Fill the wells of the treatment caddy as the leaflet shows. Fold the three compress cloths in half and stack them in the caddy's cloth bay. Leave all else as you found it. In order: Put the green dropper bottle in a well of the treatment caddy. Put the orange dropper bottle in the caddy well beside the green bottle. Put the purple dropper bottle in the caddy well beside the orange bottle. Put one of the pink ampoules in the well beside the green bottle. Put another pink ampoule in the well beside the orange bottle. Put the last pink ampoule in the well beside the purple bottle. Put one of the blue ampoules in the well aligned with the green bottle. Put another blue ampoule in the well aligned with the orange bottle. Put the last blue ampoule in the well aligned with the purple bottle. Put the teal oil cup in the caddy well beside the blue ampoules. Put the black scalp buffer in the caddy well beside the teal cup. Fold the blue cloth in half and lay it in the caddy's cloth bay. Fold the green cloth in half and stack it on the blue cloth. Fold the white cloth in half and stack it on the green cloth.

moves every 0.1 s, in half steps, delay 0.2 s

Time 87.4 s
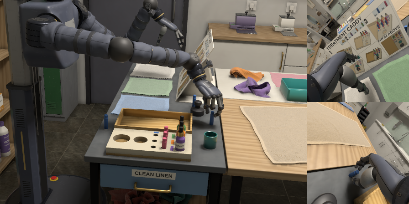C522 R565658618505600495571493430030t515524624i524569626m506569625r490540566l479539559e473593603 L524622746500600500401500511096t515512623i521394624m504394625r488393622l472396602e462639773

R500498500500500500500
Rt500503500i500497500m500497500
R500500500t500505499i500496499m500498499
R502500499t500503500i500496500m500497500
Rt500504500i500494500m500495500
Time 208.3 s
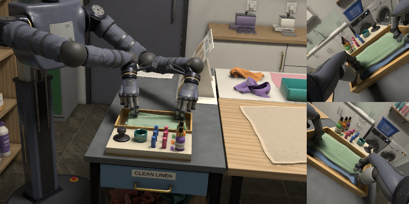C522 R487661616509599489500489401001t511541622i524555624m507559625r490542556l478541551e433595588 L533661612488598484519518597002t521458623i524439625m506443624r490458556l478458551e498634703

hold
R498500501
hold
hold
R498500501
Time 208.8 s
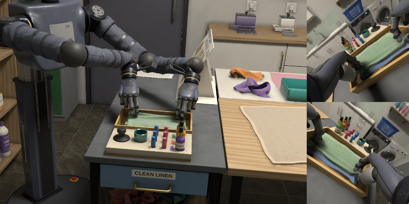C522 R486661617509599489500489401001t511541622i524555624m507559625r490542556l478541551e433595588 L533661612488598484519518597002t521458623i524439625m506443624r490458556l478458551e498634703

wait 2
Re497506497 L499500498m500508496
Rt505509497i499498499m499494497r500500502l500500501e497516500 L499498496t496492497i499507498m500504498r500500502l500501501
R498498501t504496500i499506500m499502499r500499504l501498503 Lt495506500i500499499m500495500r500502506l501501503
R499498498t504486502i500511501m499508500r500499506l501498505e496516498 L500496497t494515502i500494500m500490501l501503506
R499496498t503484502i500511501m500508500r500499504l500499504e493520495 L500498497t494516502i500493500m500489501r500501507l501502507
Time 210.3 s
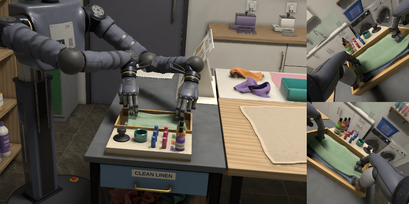C522 R486659616509599489500489401027t515526624i523568625m507568625r490541565l478539559e432601587 L532659611488598484519518597028t515475624i524432625m507432625r490460566l479461559e499633702

R501488504 L499488506
R499482506 L499482506
R499478506 L499478506
R499472506e504470499 L499472506
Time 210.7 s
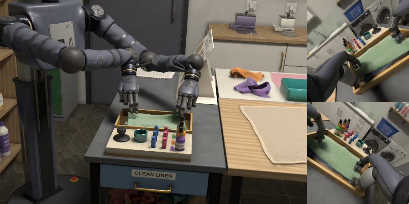C522 R486656617509599489500489401027t515525624i523567625m507568625r490540566l479539559e432599587 L533656612488598484519518597028t515475624i524432625m506432625r490460566l479461559e499632703

R501470504e507462502 L499468506
R501470504e505470503 L500470503
R500476503e502476499 L500476503
R498486501 L498486501
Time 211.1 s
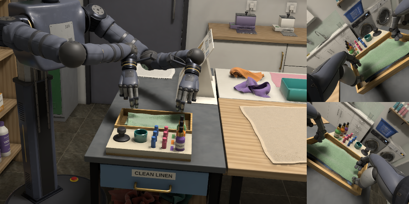C522 R487650618509599489500489401027t515525624i523567625m507568625r490540566l479539559e433593587 L533650613488598484519518597028t515475624i524432625m506432625r490460566l479461559e500630703

L500496500
hold
hold
R500500500
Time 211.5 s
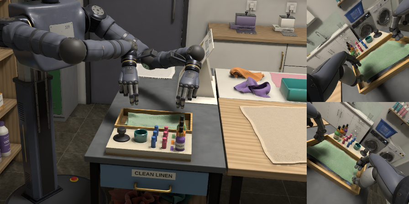C522 R486648618509599489500489401027t515525624i523567625m507568625r490540566l479539559e433592587 L533648613488598484519518597028t515474624i524432625m507432625r490460566l479461559e501630703

hold
R502500499
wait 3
R498496501500496500500t500491500i500510500m500509500 L497496505500496500500t500508500i500491500m500491500
R497492503502492499500t500484500i500517500m500516500 L495490512503492500500t500516500i500483500m500483500
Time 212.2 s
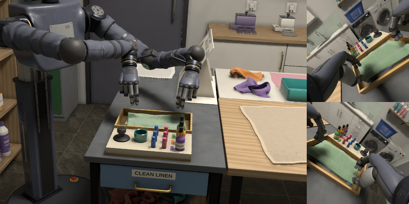C522 R487649618509599489500489401027t515525624i523567625m507568625r490540566l479539559e433592587 L533649613488598484519518597028t515474624i524432625m506432625r490460566l479461559e501630703

R494486502502490499500e494482489 L492486522503488500500t500515500
R490482503503486500500e493470488 L487480529503486500500i500492500e498504520
R485482507504480502500e490460485 L481480539506482501500e498508545
R482484510504478502500e490452488 L477482547507478502500
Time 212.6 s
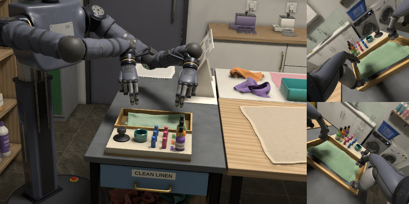C522 R486646619510599491507490401058t515510624i523584625m507584625r490540566l479539559e432588585 L531646617489598485511516598059t515490624i524416625m507416625r490460566l479461559e500632708

R485488507503476500500e486456483 L478488546507476502500
R489492506504474502500e483470480 L482492541507476502500
R490496503504474502500e483484480 L483496540507474502500
R488500505504474502500e481490477 L480502542507474502500
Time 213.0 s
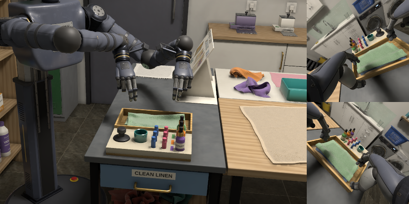C522 R483643621511599496525493403060t515509624i523584625m507584625r490540566l479539559e429579582 L527643627491599488494512599061t515491624i524415625m507415625r490460566l479461559e500634719

R488498505506476501500 L478502546507474502500
R488498507506476501500 L480502548507476502500
R488500507504476502500 L481500546507476502500
R489500506503476500500 L480500542507478502500
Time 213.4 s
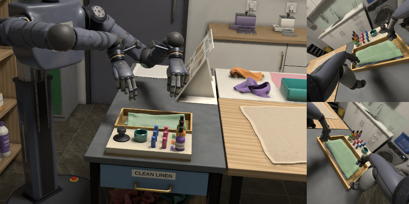C522 R480643622510599501543497410060t515509624i523584625m507584625r490540566l479539559e425578577 L522643637491599491474507596061t515491624i524415625m507415625r490460566l479461559e498636729

R490502503503480500500 L482502535507480502500
R491500502503484500500e483512480 L486502530506484501500
R494500502503488500500e487514485 L489500522503488500500
R497500503503492500500 L494500515503492500500
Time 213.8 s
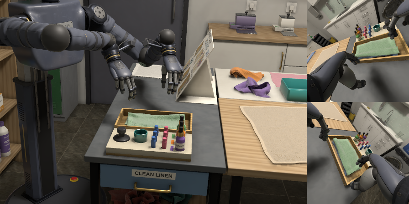C522 R478643623509599505556499417060t515509624i523584625m507584625r490540566l479539559e421578573 L519643645491599494460502592061t515491624i524415625m507415625r490460566l479461559e495637736

hold
hold
hold
hold
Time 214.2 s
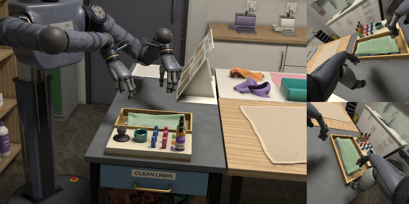C522 R478643623509599506559500419060t515509624i523584625m507584625r490540566l479539559e420579572 L518644647492599495457501590061t515491624i524415625m507415625r490460566l479461559e495637738

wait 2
B500500502
B500500508
B500500517
B500500527
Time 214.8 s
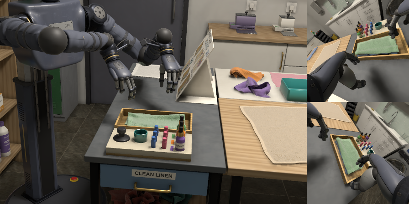C522 R478643624509599506559500419060t515509624i523584625m507584625r490540566l479539559e421579572 L518644647491599495457501590061t515491624i524415625m507415625r490460566l479461559e495637739

R500500503 L501500504 B500500536
B500500544
R500500503 B500500551
B500500558
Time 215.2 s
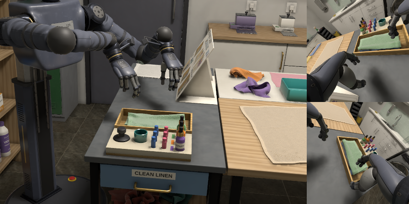C522 R483643632508599507566500425060t515509624i523584625m507584625r490540566l479539559e433579576 L521644659492600494449501586061t515491624i524415625m507415625r490460566l479461559e489637750

L500500503 B500500565
R501500502 B500500570
B500500575
B500500578
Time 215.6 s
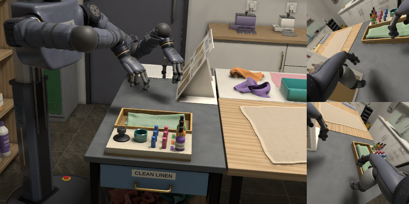C522 R491643651507599508578500438060t515509624i523584625m507584625r490540566l479539559e452579588 L524644684493599493434501575061t515491624i524415625m507415625r490460566l479461559e475637769

B500500581
B500500583
B500500584
B500500583
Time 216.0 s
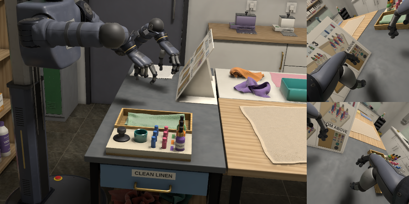C522 R496643677505599510591500458060t515509624i523584625m507584625r490540566l479539559e474579607 L520644717495599491419501558061t515491624i524415625m507415625r490460566l479461559e452637788

B500500581
B500500579
B500500576
B500500572
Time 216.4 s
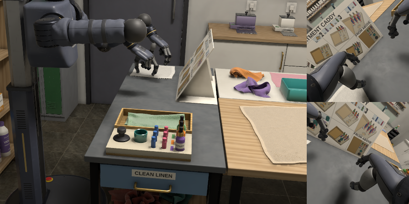C522 R495643705502599511598500481060t515509624i523584625m507584625r490540566l479539559e490579631 L508644749497599490407501537061t515491624i524415625m507415625r490460566l479461559e426637801

B500500566
B500500560
B500500553
B500500545
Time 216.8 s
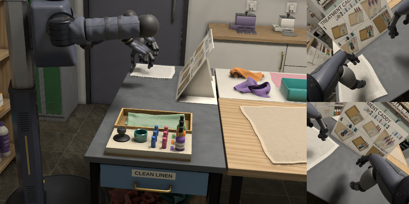C522 R488643728500599511600500502060t515509624i523584625m507584625r490540566l479539559e499579653 L492644774500599490401501516061t515491624i524415625m507415625r490460566l479461559e402637807

R500500497 L500498497 B500500537
B500500528
L503500497 B500500520
B500500510
